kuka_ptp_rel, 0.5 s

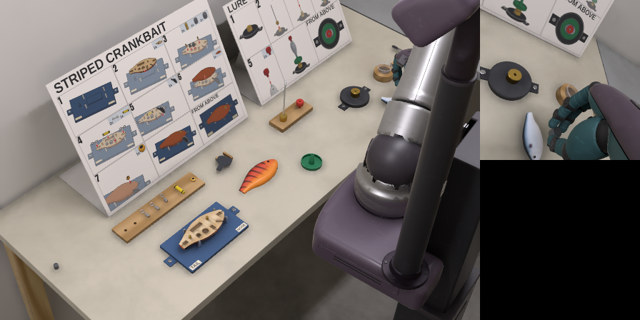R joints 79 52 3 89 -114 -27 74, 276 -529 84, 0 -1 -100, 87 -50 0, 8, tips 15 35 124, 23 57 126, 7 60 125, -10 41 60, -21 40 54. Torso joints 786. Base. Camera -303 1023 1408, 41 -57 -71, -80 -59 1

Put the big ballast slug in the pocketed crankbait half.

PTP_REL {A1 5.92, A2 -6.11, A3 15.30, A4 20.86, A5 34.31, A6 11.47, A7 -39.74}
GRIP(0.0)
